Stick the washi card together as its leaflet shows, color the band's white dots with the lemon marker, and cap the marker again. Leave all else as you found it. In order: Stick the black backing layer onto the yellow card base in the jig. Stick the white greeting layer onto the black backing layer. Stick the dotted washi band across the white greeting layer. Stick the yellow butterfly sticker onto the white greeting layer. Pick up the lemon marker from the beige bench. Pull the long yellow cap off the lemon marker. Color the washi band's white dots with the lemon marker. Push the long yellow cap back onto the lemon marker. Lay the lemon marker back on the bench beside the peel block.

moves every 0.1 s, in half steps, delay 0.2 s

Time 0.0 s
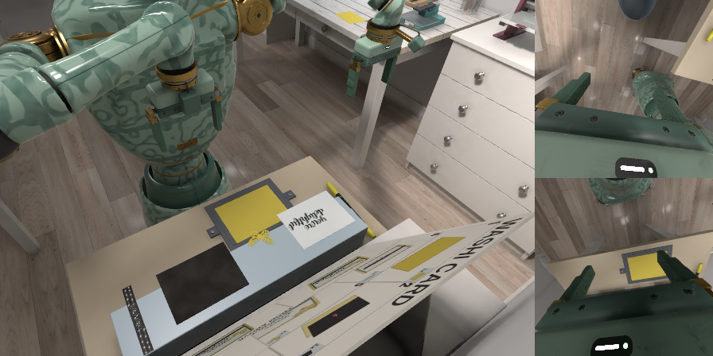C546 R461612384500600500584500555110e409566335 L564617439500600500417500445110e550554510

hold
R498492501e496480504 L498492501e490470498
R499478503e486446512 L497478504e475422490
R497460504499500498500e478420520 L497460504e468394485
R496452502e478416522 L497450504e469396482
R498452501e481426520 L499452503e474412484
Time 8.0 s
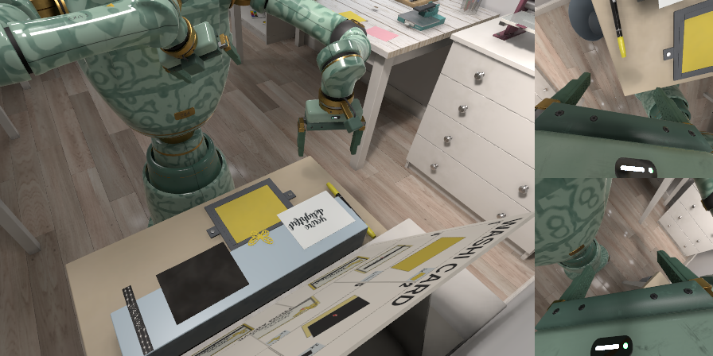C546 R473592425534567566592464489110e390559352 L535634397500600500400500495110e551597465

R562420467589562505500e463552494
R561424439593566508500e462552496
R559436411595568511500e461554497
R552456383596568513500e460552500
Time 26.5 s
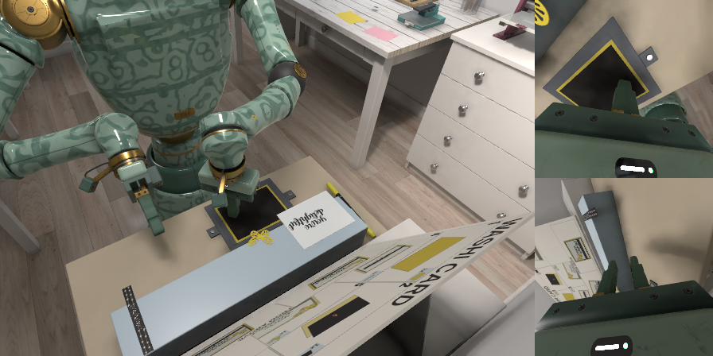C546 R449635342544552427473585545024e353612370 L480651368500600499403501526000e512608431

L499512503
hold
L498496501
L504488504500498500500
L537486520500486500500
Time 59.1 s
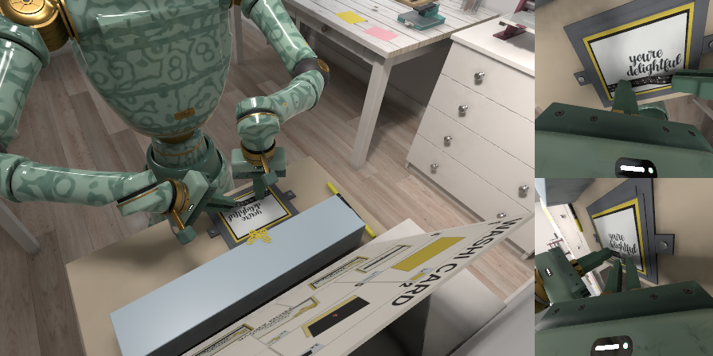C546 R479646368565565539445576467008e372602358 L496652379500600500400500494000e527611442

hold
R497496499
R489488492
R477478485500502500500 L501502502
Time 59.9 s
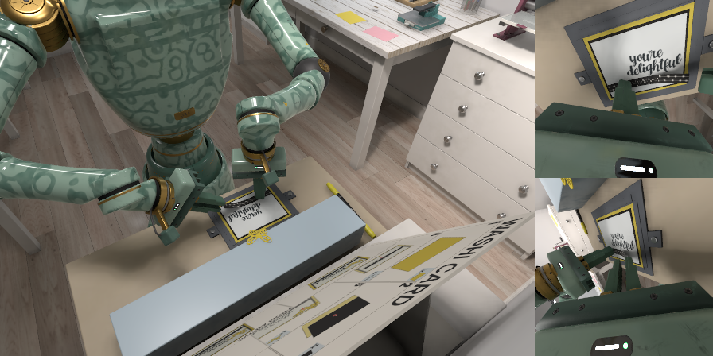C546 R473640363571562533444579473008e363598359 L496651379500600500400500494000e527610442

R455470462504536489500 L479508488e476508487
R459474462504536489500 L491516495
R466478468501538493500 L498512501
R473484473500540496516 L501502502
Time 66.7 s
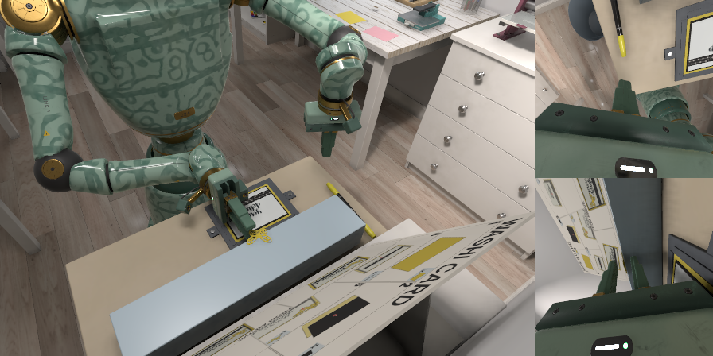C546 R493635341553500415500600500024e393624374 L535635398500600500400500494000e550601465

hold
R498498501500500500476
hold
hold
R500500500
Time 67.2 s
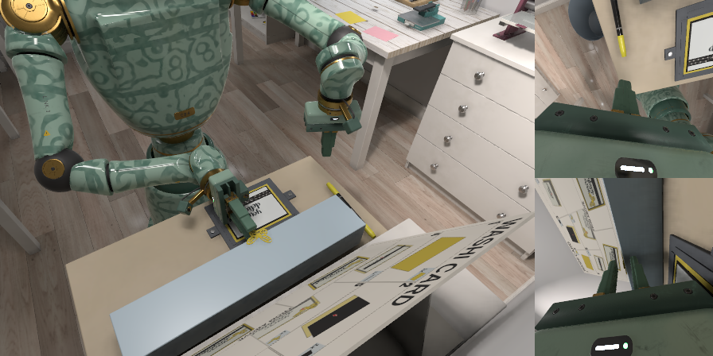C546 R493635341553500415500600500000e393624374 L535635398500600500400500494000e550601465

R500500500501500502500
R500498500501500511500
R500498500503500519500
R500496500501500524500
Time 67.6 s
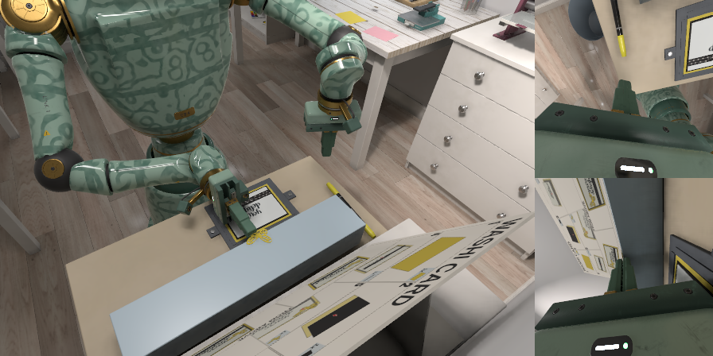C546 R493635341553501415499600500001e393624374 L534635398500600500400500494000e550601465

R500496500497500526500
R500496500495500518500
hold
hold
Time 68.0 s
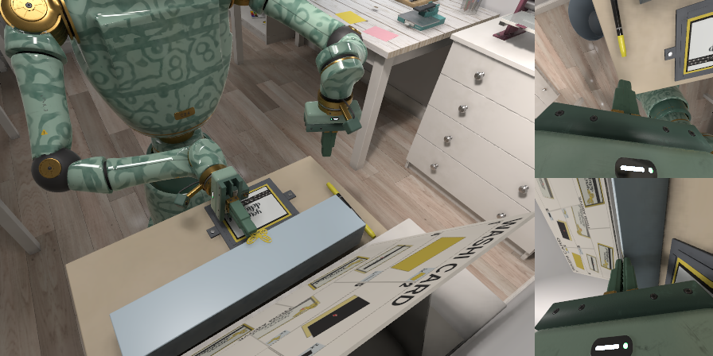C546 R493635341552510415482598501001e394622372 L534635398500600500400500494000e550601465

hold
R500492500497500504500
R500486500496500506500
R500476500501500497500
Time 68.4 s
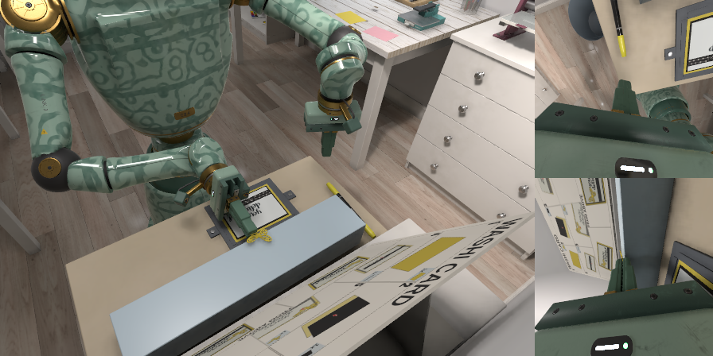C546 R493635341552510415481598500001e394622372 L534635398500600500400500494000e550601465

R500472500507502488500
R498480501e500496496
R499492503503500496500
hold
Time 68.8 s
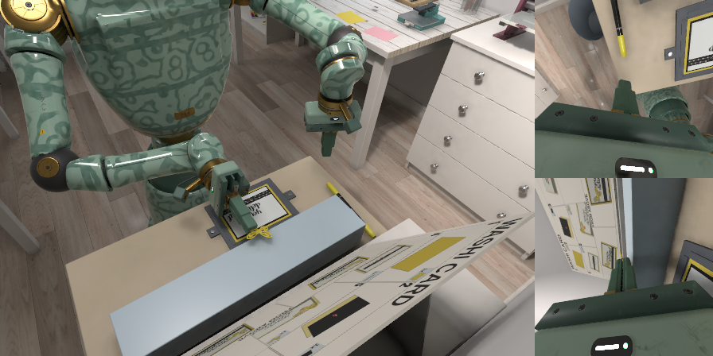C546 R493630341552510415484599502001e394621371 L534635398500600500400500494000e550601465

hold
R487500538510500493500
R481506574521500488500
R494520588524502495500
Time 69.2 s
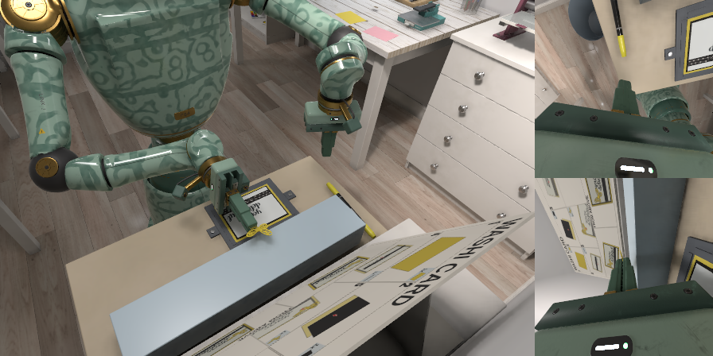C546 R493630342552510415485599503001e393622372 L535635398500600500400500494000e550601465

R517536583524504504500e536538551 L496500496500502500500
R533546580523504511500 L480506472500514500500
R535550574522502514500 L460512446500526500500
R530546561523500515500 L448514432500534500500e460504433
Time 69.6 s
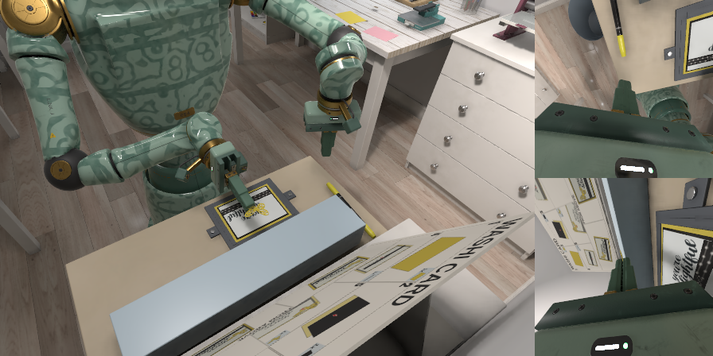C546 R493635360551524418487597521001e399631383 L534636397500600500400500495000e548602462

R522542545525500514500 L448514430499534498500
R512536525525500514500 L450514431499534498500
R503530510522500514500 L449514429497534499500
R499518503513500509500 L449512429497534499500
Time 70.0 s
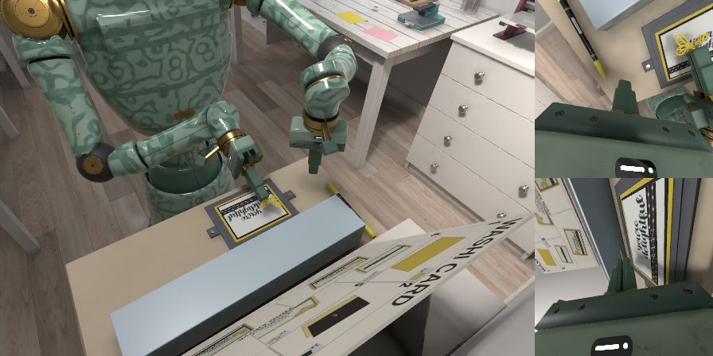C546 R499645371547544423477590537001e406634392 L524639383500600501402500519000e538603448

R500506500505500502500 L452512434497532499500
L469506460497520499500
L488502484e479506488
R499498503
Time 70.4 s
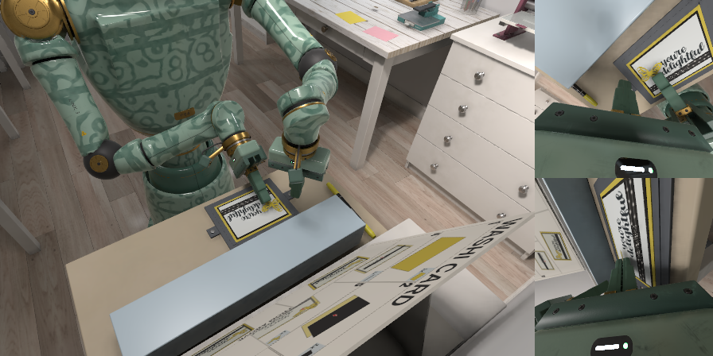C546 R499648371545552427473585545001e407635392 L514642369500600501409499541000e526604437

L501500502500500500500
hold
L500498500
hold
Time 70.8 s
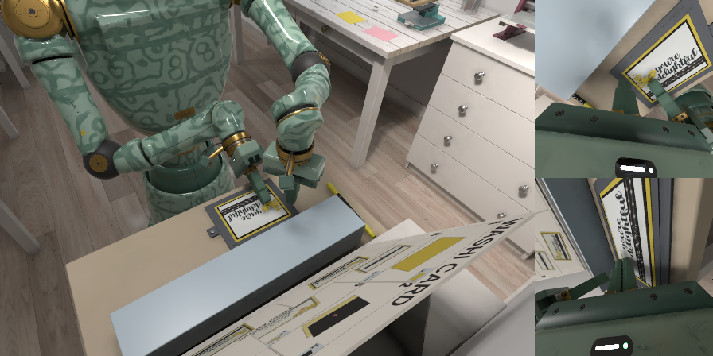C546 R499648372545552427473585545001e406635393 L513642368500600500409500542000e525604437

R499498498
hold
hold
hold
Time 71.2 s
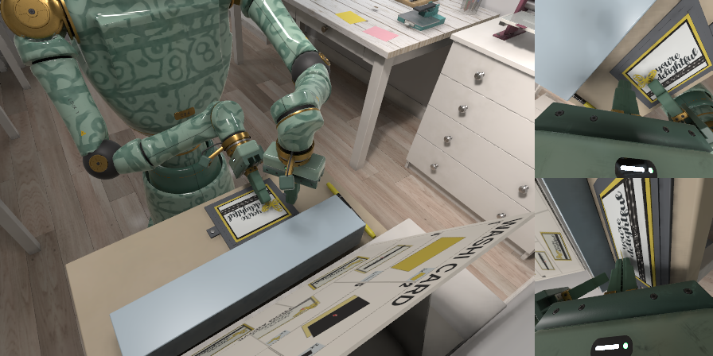C546 R499648371545552427473585544001e406635392 L513642368500600500409500542000e525604437

L479528503
L463554503
R497500499 L470552502
L487530500
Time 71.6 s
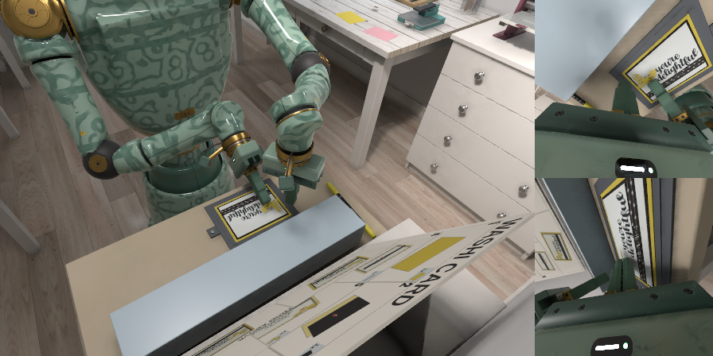C546 R499648371545552427473585544001e406635392 L511646368500600501409500542000e523608437

L498512501
hold
hold
L501502502
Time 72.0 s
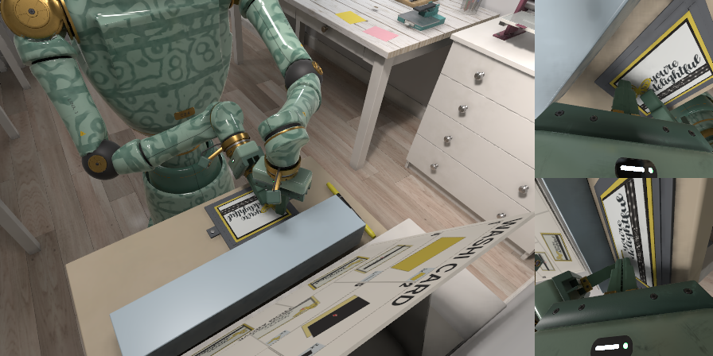C546 R499648371545552427473585545001e406635392 L508652368500600500409500543000e522610438

hold
hold
R501498502500500500510
R501498502500500500507
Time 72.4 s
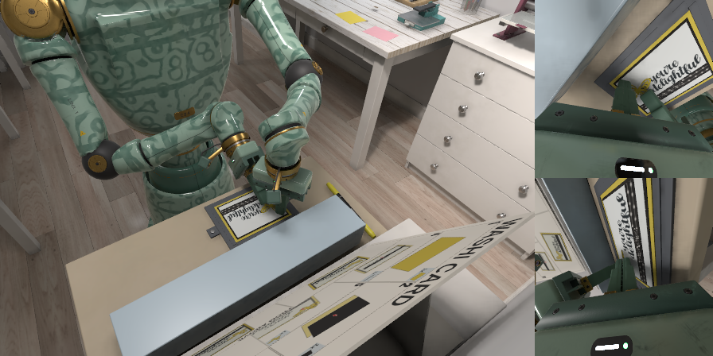C546 R499648371545552427473585545001e406635392 L508652368500600500409500543000e522610438

L500502500
R499502503
R498498501
R497494504
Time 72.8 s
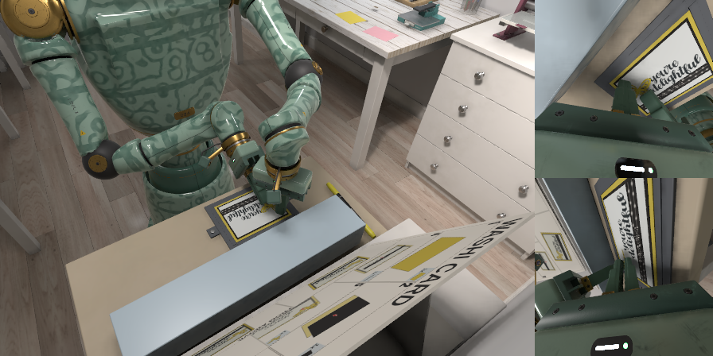C546 R499648371545552427473585544005e406635392 L508652368500600500409500542000e522610438

R496490504
R497492504
hold
hold
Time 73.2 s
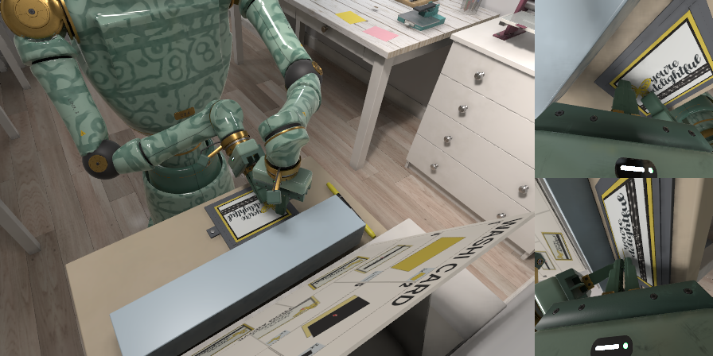C546 R499647372545552427473585545005e406635393 L508652368500600500409500542000e522610438

R493490512
R478478524
R446470513e463514503
R416468492e432512484 L500500500
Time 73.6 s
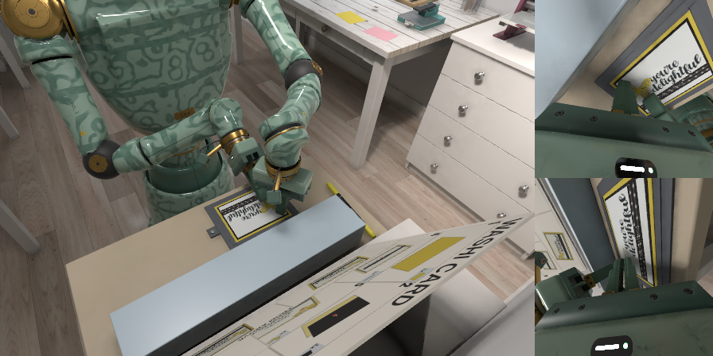C546 R498646373545552427473585545005e405636394 L508652368500600500409500542000e522610438

R411466482496492496500 L498492501
R424462486491484491535 L497482504
R451462495488476486500 L487484518
R473464500487472482500 L477496529
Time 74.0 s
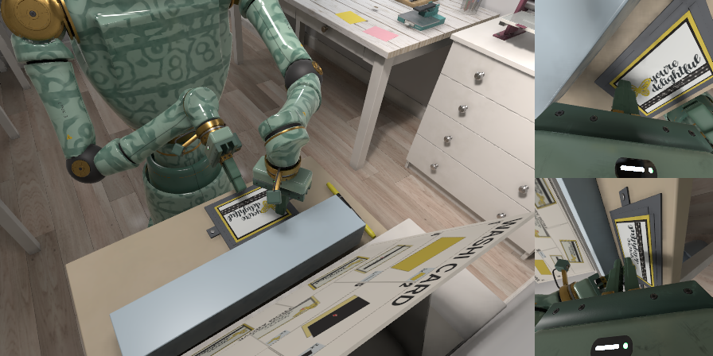C546 R482639373549550429473587542007e388637388 L508651368500600500409500542000e522609438

R488468504487470482500 L483512524
R494470505487468482500 L494520510
R498472505487468482500 L498514501
R499472507486468480500 L498504501
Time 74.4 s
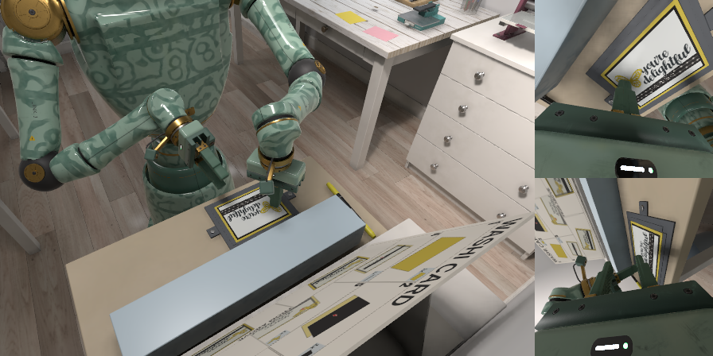C546 R477631373568536437477593528040e374628377 L505651372500600500409500542000e524612440

R502472508486468480500 L498494501e497504499
R502472508487468482500 L496486500
R500472509487468482500 L486486498
R501470511486468480500e460456482 L476494496
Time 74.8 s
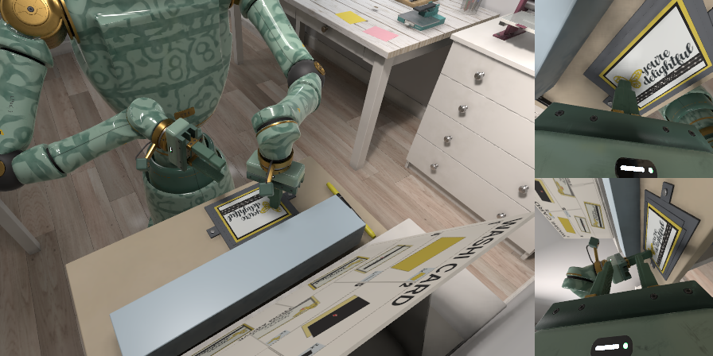C546 R477626374585520451485598514040e363619370 L504651372500600500409500542000e523612440

R501472511486468480500 L480508496
R500474509487470482500 L492518497
R499486507493480490500 L498514501
R499494503
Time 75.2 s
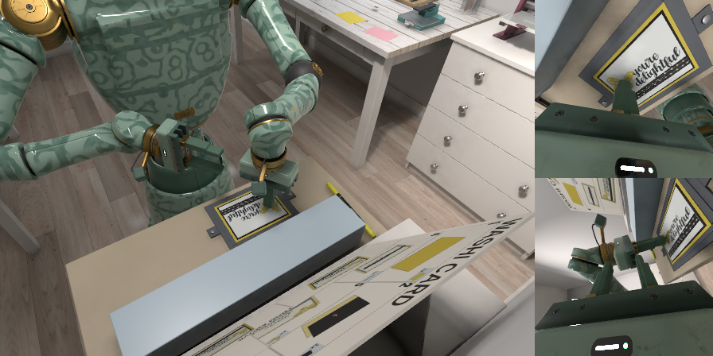C546 R477620376595504471497600502040e356611368 L501651372500600500409500542000e521612439

R500498500499498498500 L501494502
L498484501
L491484491
L485494483
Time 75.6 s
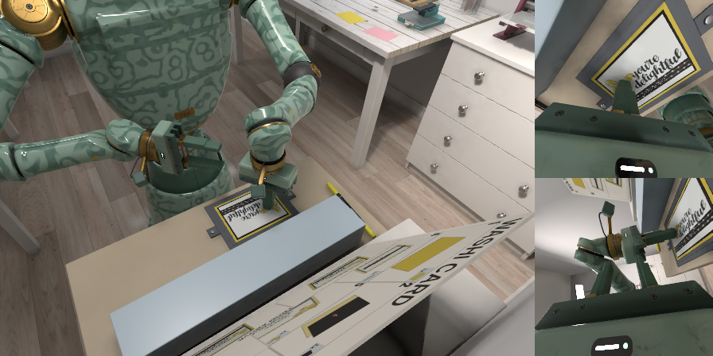C546 R477619377597500477500600500040e355611368 L501651372500600500409500542000e522611439

L488508486
L496518493
L500514500
hold
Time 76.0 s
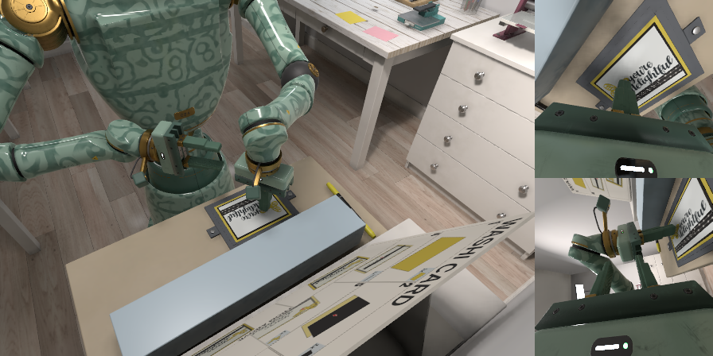C546 R477619377597500477500600500040e355611368 L499651369500600501409500542000e519611436

L501494502
L500484504
L501484520
L503494534
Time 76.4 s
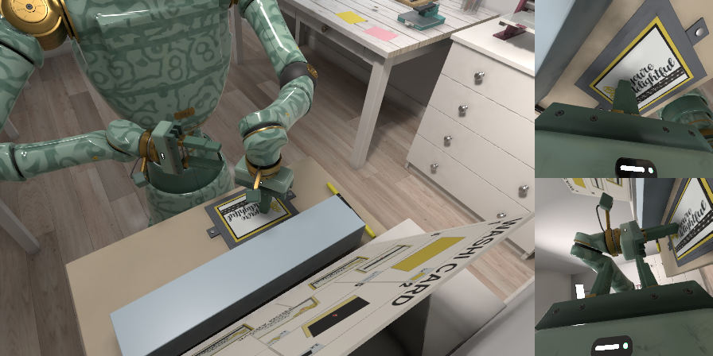C546 R477619377597500477500600500040e355611368 L499651369500600501409500542000e519610436

L504510527e511520522
L503518510
L498516501
L498504501
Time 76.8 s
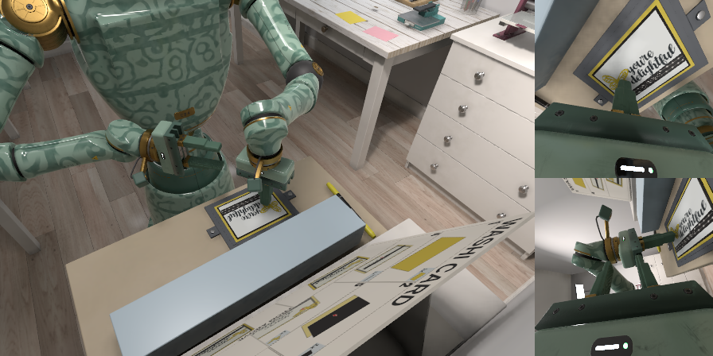C546 R477619377597500477500600500040e355611368 L500651374500600500409500542000e522613440

L499494503
L504478503
L522448505
L543428510500498500536
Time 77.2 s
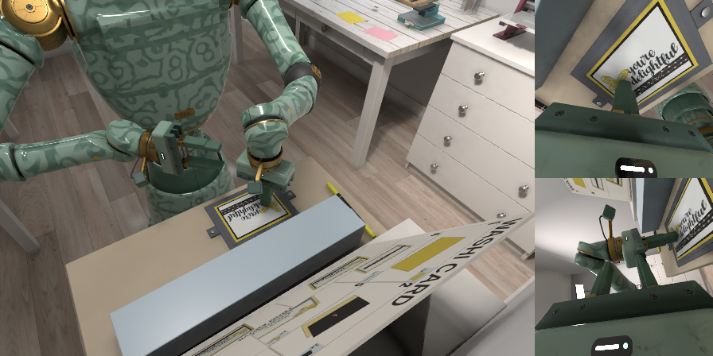C546 R477619377597500477500600500040e355611368 L500651374500600500409500542000e523612440

L561432510500488500500
L567448505500476500500
L564468499500468500500
L558486496500466500500
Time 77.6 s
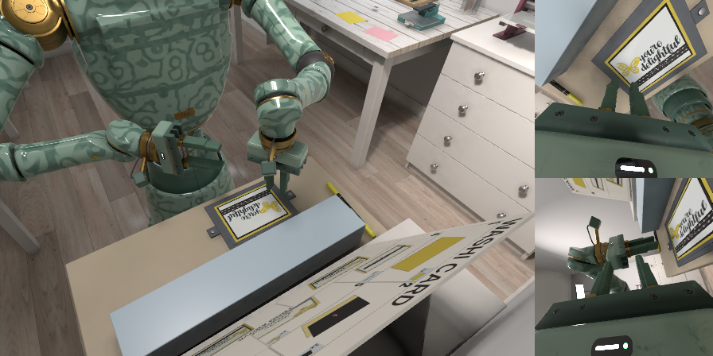C546 R477618377597500477500600500040e355611368 L509638375500600500407500537036e532602441

L554496496500464500500
L551498495500464500500
L551498495500464500500
L551498495500464500500
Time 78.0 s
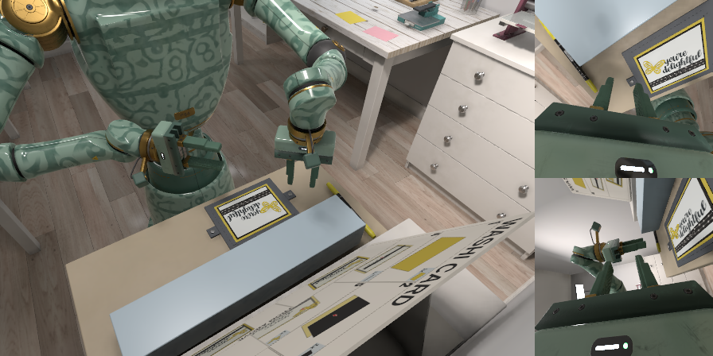C546 R477619377597500477500600500040e355611368 L521635374500600500401500512036e536599443

L551498495500464500500
L551498495500464500500
L551498495497464499500
L551498495497464499500
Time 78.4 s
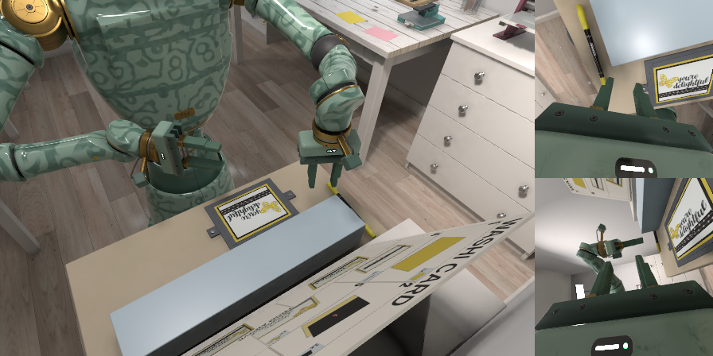C546 R477619377597500477500600500040e355611368 L532635373500600501401500485036e538596443

L551498495500464500500
L548498494500466500500
L530498497499480498500
hold
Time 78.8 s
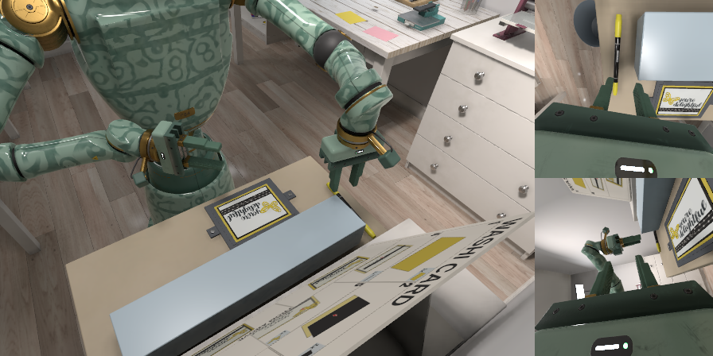C546 R477619377597500477500600500040e355611368 L543635372499600500408500460036e538593442

hold
L498500501500500500500
hold
L500506500
